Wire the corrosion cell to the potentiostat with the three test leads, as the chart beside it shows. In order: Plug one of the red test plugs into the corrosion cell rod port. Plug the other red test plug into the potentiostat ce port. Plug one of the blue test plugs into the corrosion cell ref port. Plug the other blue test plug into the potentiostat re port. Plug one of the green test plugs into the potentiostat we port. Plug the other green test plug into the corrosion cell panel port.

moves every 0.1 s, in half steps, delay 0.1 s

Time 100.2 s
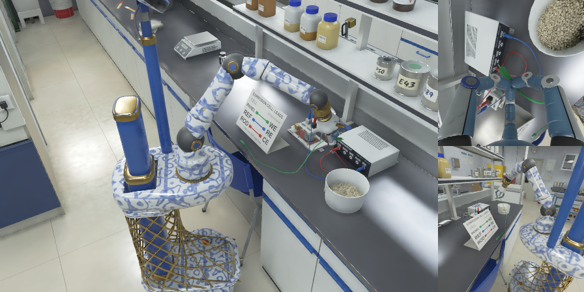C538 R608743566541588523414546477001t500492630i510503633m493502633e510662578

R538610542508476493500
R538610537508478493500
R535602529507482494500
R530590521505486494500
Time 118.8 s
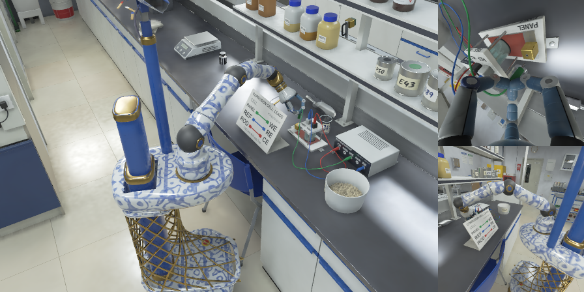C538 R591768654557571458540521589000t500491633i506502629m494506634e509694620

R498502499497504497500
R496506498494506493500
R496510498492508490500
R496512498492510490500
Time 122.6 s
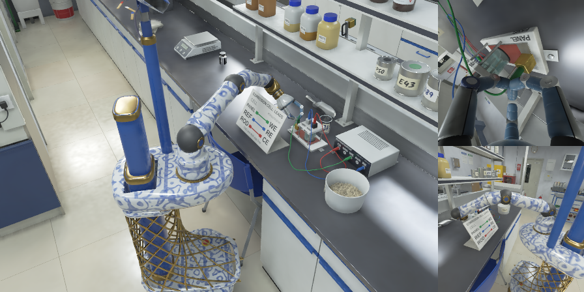C538 R590777653560560446551523583000t500491633i506502630m495506634e508708626

Rt500511492i489495492m515488485
Rt500512491i488495491m516487484
R498498499t500513491i487494490m517487483
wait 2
R500500500
hold
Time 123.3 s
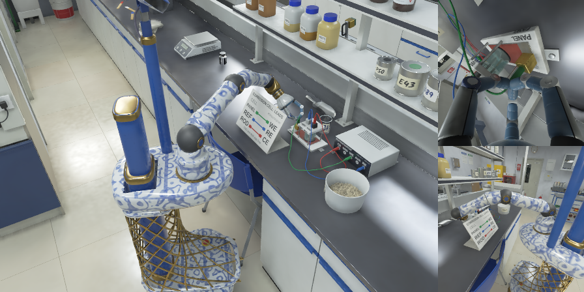C538 R590776653560560446551523583000t500491633i506502630m495507635e508708626

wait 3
Rt500513490
Rt500511492i489495492m515488485
Rt500502496i497500497m504494492
Rt500493500i507505502m493501497
Rt500490500i509507502m489503498
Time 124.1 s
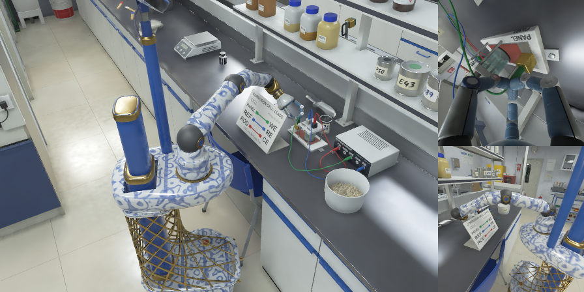C538 R590777653560560446551523583001t500491633i507502630m495507634e508708626

Rt500490501m489503499
Rt500495500i507505502
Rm497501500
Ri501501501
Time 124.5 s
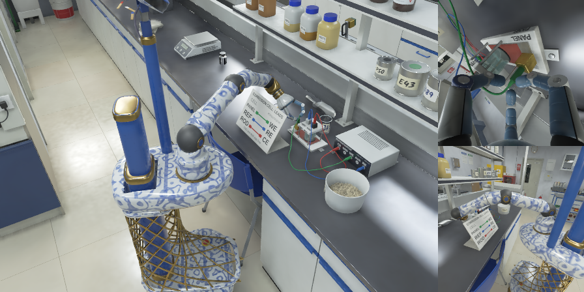C538 R590777653560560446551523583021t500481633i515509632m484509632e508708626

R497496501t500501500
R493492506t500499500i501500500
R486484511t500496500i503502500m497502501
R479478517
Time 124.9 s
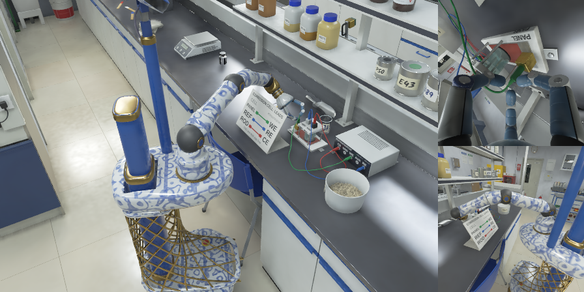C538 R589775654560560446551523583022t500481633i516510633m484509632e508708627

R475474521i503501500
R472472522m498501500
R479478517
R490490508
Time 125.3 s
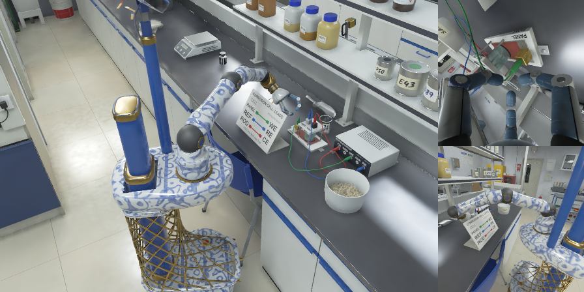C538 R584770658560560446551523583029t500477633i520511633m481511633e505706628

hold
hold
R502496501
R508488502503502497500
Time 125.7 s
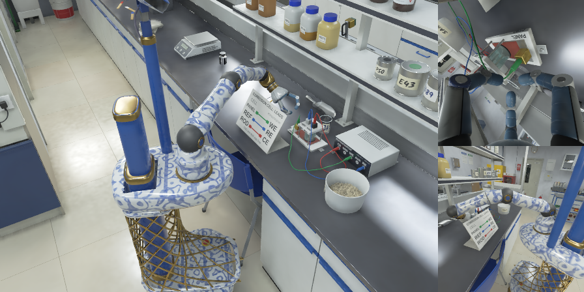C538 R583770659560560446551523583030t500477633i520511633m480511633e504705628

R514476502507506494500
R517460501511512490500
R517446501517518486500
R512432497523524480500
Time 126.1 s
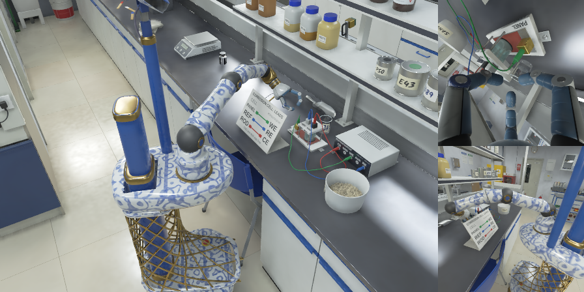C538 R586763659559560446557515580030t500477633i520511633m480511633e505706628

R506422492526526477500
R495414491525524479500
R483410485521520483500t500498500i502502500m498501500
R468410483514512493500t500492500i507504500m493504500
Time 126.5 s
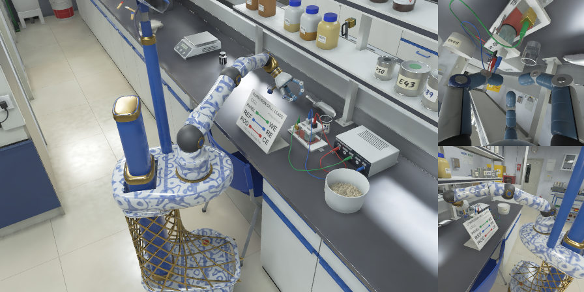C538 R587747658559560447571492570030t500477633i520511633m480511633e504699626

R456412480509504500500t500488504i511507505m489507505
R446418479505500503500t500486509i514508511m485509512
R437426480503500503500t500482513i516509513m488507511
R435438483503500503500t500481510i516509509m484509509
